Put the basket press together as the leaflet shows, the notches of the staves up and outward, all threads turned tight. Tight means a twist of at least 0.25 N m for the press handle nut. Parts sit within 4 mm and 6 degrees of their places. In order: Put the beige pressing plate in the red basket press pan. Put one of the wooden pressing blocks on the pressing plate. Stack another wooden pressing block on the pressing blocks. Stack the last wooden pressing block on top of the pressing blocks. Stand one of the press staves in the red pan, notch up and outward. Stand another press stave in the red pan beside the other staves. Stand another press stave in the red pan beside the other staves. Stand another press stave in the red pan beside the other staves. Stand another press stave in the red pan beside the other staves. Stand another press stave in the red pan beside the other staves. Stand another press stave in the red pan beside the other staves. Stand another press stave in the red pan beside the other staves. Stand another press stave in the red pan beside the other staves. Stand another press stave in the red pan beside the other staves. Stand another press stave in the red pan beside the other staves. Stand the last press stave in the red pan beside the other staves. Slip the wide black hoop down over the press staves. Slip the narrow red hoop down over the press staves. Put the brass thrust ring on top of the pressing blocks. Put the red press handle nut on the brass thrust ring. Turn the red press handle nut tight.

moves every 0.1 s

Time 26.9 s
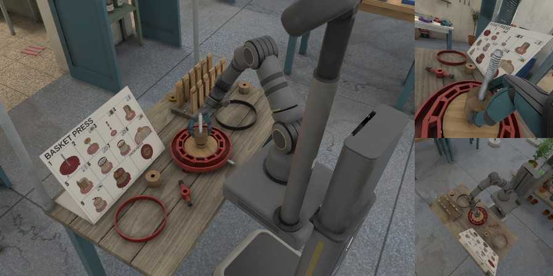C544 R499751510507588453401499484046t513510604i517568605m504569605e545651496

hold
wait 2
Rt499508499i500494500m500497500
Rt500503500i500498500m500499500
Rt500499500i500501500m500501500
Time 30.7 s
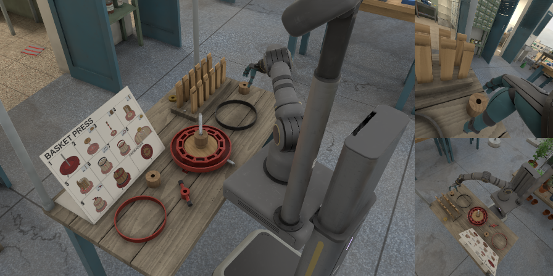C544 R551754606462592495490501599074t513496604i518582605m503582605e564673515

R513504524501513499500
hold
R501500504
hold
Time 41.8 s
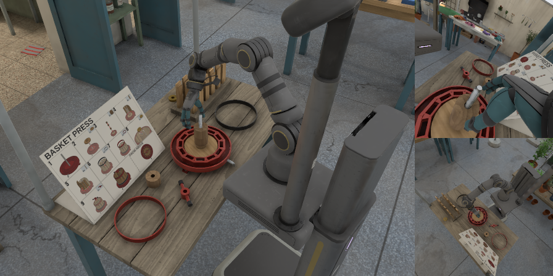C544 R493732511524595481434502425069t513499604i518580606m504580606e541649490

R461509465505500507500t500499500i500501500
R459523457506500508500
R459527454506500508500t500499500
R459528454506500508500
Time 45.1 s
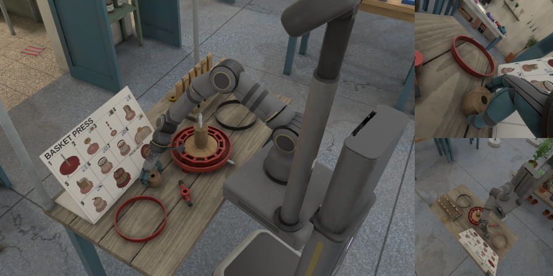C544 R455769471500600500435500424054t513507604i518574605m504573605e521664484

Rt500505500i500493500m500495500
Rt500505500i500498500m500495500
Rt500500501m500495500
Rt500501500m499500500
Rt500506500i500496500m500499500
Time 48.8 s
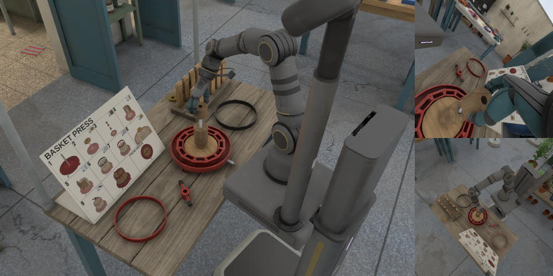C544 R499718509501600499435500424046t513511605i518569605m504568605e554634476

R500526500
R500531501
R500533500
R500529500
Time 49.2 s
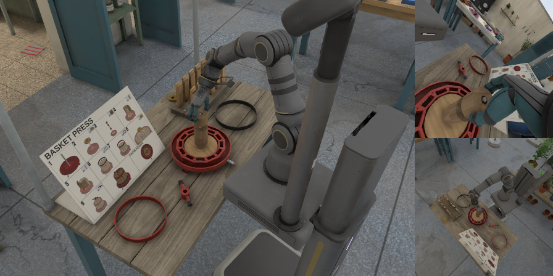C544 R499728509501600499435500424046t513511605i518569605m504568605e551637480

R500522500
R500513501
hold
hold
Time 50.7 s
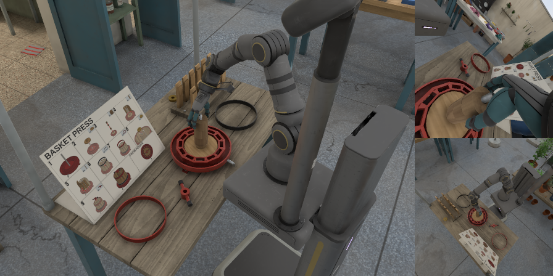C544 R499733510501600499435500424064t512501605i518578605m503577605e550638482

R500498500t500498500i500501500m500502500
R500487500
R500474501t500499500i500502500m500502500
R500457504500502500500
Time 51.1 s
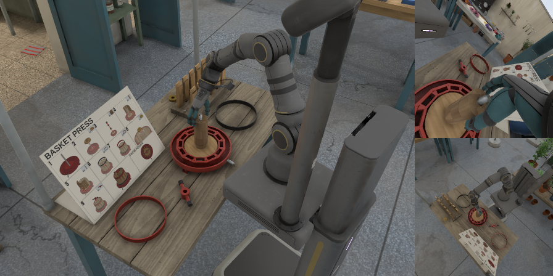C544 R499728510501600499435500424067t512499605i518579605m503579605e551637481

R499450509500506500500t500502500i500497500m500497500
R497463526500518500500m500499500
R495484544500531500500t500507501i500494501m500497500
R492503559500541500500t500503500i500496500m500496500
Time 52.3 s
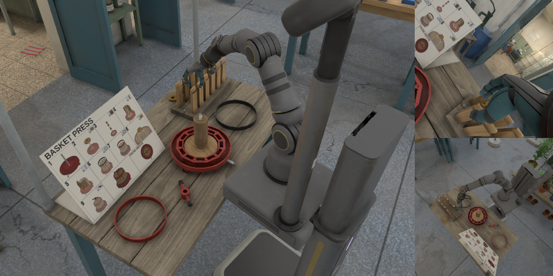C544 R492726557500600499405500530036t513516605i518564605m504565605e546644489

R495539536502525500500t500504500i500495500m500495500
R497549520501514500500t500501500i500499500m500498500
R499553509t500505499i500497499m500499499
R500549503t500502500i500499500m500498500
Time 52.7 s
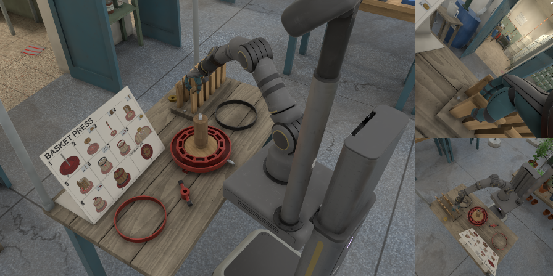C544 R490739566500600500414500551029t513518605i518560605m504561605e542652495

R500539500t500503499i500497500m500499500
R500524500t500506499i500496500m500498500
Rt500499500i500500501m500499500
Rt500498500i500501500
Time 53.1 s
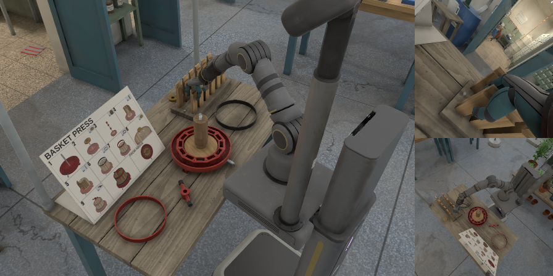C544 R490749567500600500414500551022t513523604i518557605m504559605e541656499

Rt500497501i500502500
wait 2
Rt500505500i500495500m500495500
Rt500506500
Rt500506500i500495500m500495500
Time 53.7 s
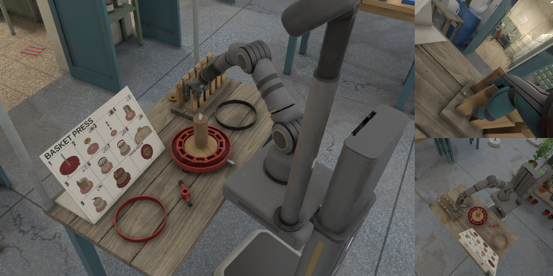C544 R490749567500600500414500551020t513523605i518555605m504555605e542657499

Rt500505500i500495500m500495500
Rt500505500i500495500m500495500
Rt500505500i500495500m500495500
Rt500501500i500496500m500495500
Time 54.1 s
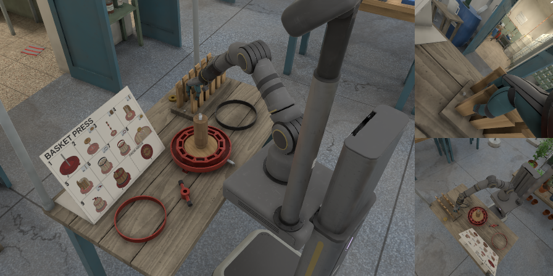C544 R490749567500600500414500551011t513527605i518551606m504551605e541657499

Rt500505498i500497499m500499499
R500494500t500506498m500500499
R500482500
R499466497500502500500t500505499
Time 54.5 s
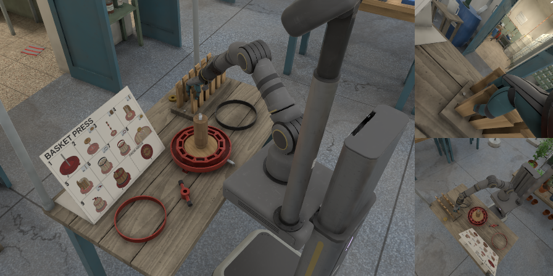C544 R490748567500600500414500551010t513528605i518550606m504551605e542656498

R497452493501506500500
R491453480502515501500
R483465464503529501500
R478481452503538501500
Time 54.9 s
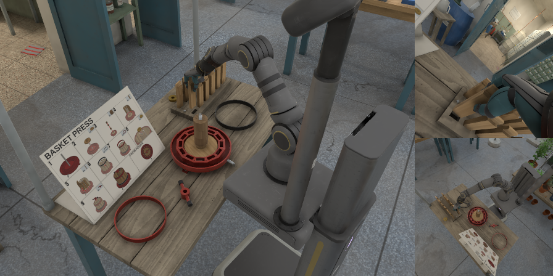C544 R489736564500600501419499559010t512528605i518550606m504551605e540647488

R477492449504540501500
R478495452505538501500e450507416
R478495453505538501500e444527405
R475493451506541500500e443551395
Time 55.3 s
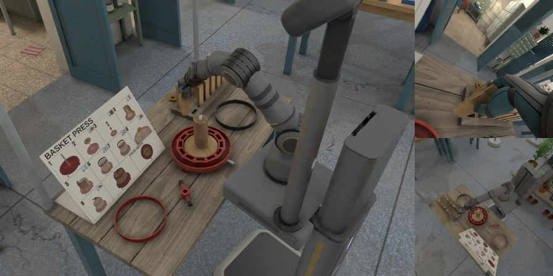C544 R481733546500600504454496589010t512528605i518550606m504551605e526646463

R471490447507544500500e449574394
R468487442508547499500
R468488438508549498500
R471491435507551497500
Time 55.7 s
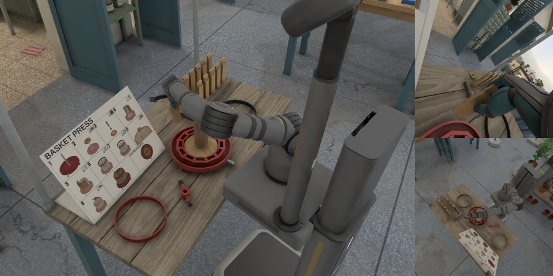C544 R473730529504599509502491600010t512528605i518550606m504551605e513669433

R478496434506552495500
R487499434506553494500
R501502439505553494500
R518505449503553493500
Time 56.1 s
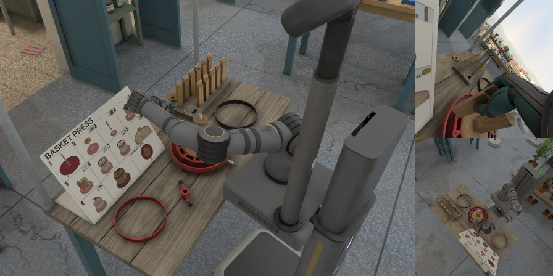C544 R467729508514598510554483582010t512528605i518550606m504551605e509683431

R527510464502547494500
R526518479500535495500t502504499m500498499
R518521490500521497500e495515509
R510517497
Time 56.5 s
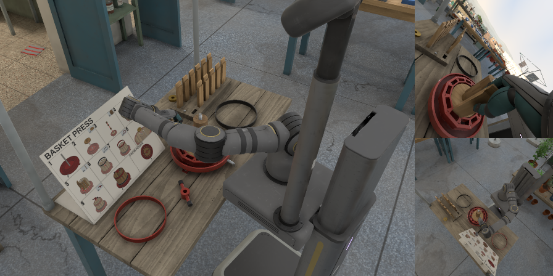C544 R475733499522597504583479552010t513528605i518550606m504551605e507687435

hold
hold
hold
hold
R503501499499499500500t500505499m500499500
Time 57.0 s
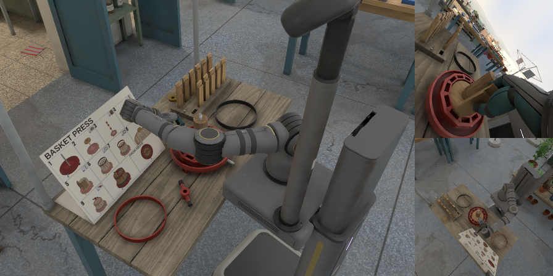C544 R476736498523597504584478549010t514528605i518550606m504550605e507689435

R505502497499498501500
R505504497
R504505498500498501500
R501505501
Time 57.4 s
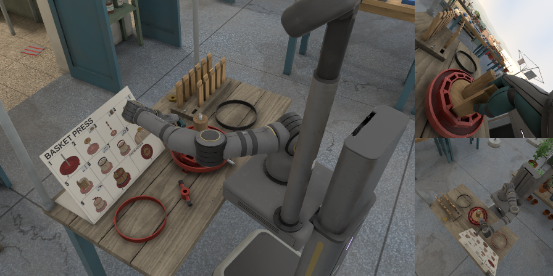C544 R477737497522597503584479551010t513528605i518550606m503551605e508689433

R499505501
R497503502
R496503502
R496502502
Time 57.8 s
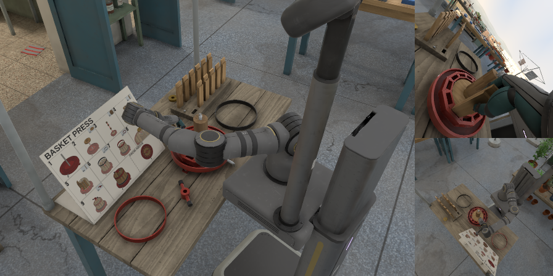C544 R476738498522597504583479551010t513528605i518550606m503551605e508690433

R497503502500500501500
R504503502499501506500
R511504503499501511500
R518506502498501515500
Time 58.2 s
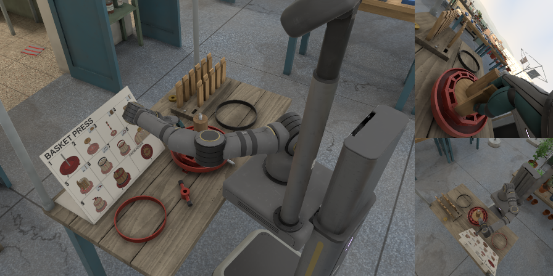C544 R476739498518598503584483551010t513528605i518550606m503551605e508689432

R519507502498501517500
R516508502499500514500t499504498
R511508502499500510500
R506508501
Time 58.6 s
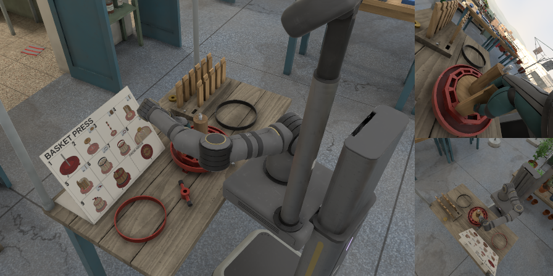C544 R481742499501600501586498551010t513528605i518550606m503551605e511685425

R503506501
hold
hold
hold
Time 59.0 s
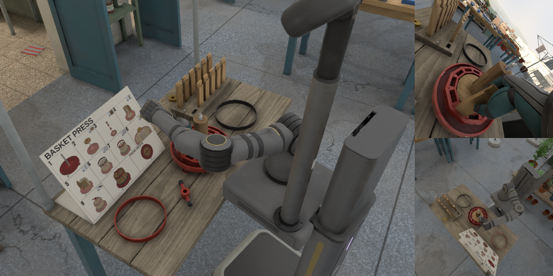C544 R481744499500600501586500551010t512528604i518550606m503551605e512685424

Rt500503499
Rt500501500i500499500m500499500
Rt500499500i500501500m500501500
Rt500499500i500502500m500502500
Rt500498500i500502500m500503500
Rt500497500i500503500m500503500
Rt500494500i500507500m500506500
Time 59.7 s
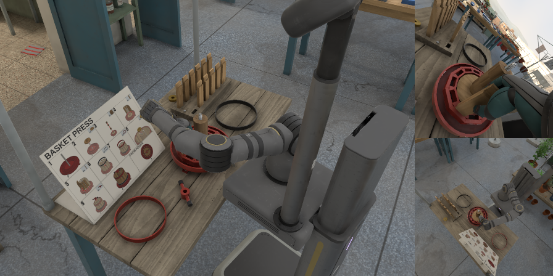C544 R481744499500600501586500551015t512525604i518553606m503554606e512685424

hold
hold
hold
R500497501t500498500m500501500
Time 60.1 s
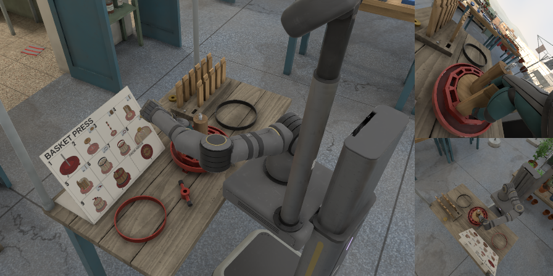C544 R481744499500600501586500551025t512521604i518559606m503558605e512685424

R500486501i500501500m500501500
R500470501
R500452501499500500500e503481501
R501440501e504477502
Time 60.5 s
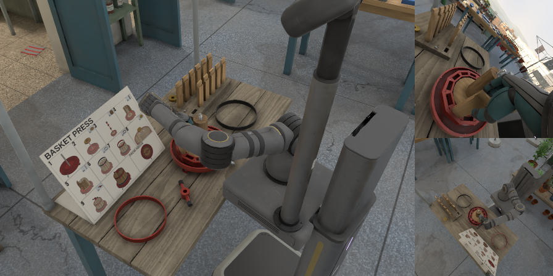C544 R481734499500600501586500551028t512519604i518560606m503559606e512682424

R501440501e504478503
R501449501
R501467501
hold
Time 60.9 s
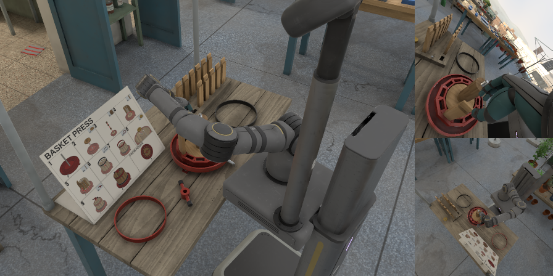C544 R481719499500600500586500551028t512519604i518560606m503559606e513675425

R501494501
hold
hold
hold
B502503500
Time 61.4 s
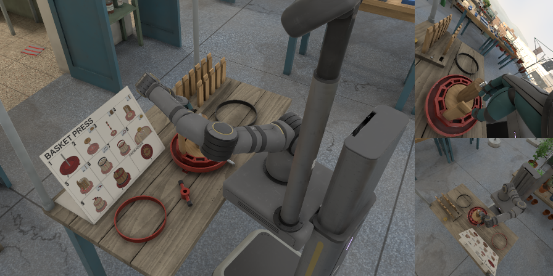C544 R481718499500600500586500551028t512519604i518560606m503559606e514675425

B508512500
B516525500
B524539500
B530548500
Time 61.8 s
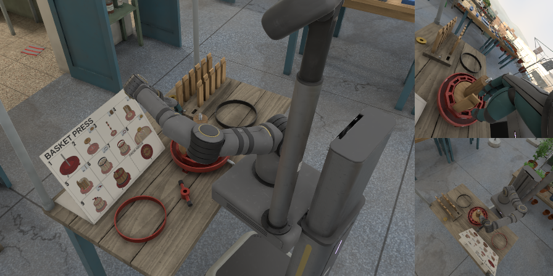C544 R469718495500600500586500551028t512519604i518560606m503559606e504675423

B534553500
B534552499
B530547499
B524539500
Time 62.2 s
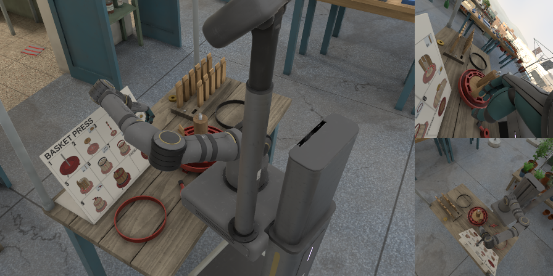C544 R446718490500600500586500551028t512519604i518560606m503559606e481675417

B517527500
B509513500
hold
hold
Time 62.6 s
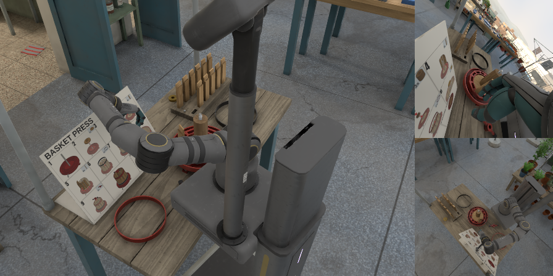C544 R441718489500600500586500551028t512519604i518560606m503559606e472675415

hold
hold
hold
hold
R508501512500492500500
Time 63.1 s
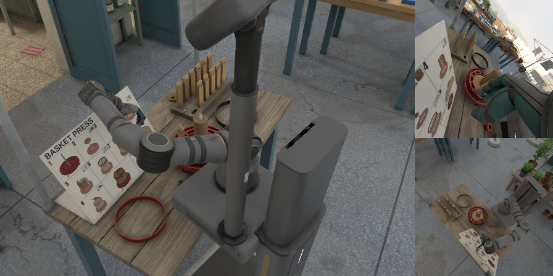C544 R441718488500600500586500551028t512519604i518560606m503559606e473675415

R516502525500484500500
R527504542500473500500
R534505553500466500500
R538505559500461500500
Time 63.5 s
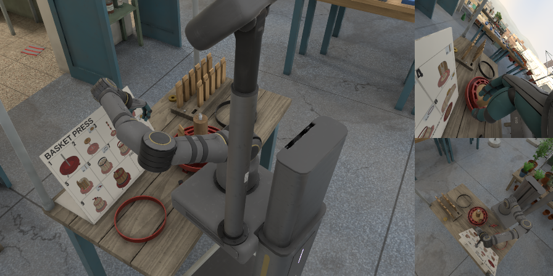C544 R447719498500600500573500569028t512519604i518560606m503559606e474672414

R540506562500459500500e509470511
R541506563501458500500
R541506564501458500500
R542507564501458500500
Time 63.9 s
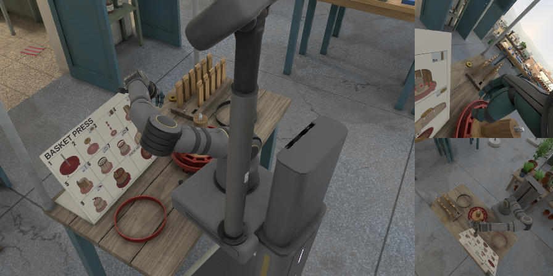C544 R457721515499600499540501591028t512519604i518560606m503559606e477660420

R541507563501459500500
R540507560501461500500
R537506557501462500500e557450584
R534504554501464501500e559465580
